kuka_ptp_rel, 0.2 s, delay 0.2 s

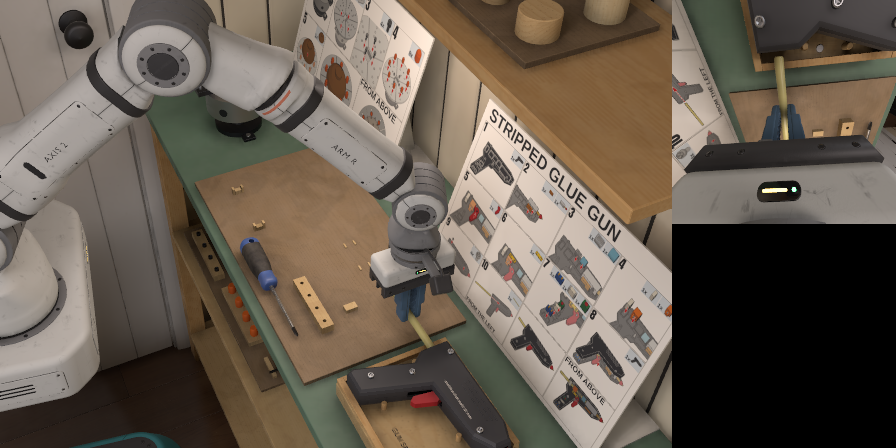R joints 16 41 93 0 46 -115, 621 -158 53, 0 0 -100, -99 -16 0, 9. Torso joints 520. Base. Camera 290 -936 1035, 20 69 -69, 96 -27 0

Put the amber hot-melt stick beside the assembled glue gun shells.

PTP_REL {A1 0.71, A2 0.37, A3 -0.66, A4 -0.01, A5 0.29, A6 -0.96}
GRIP(0.0)
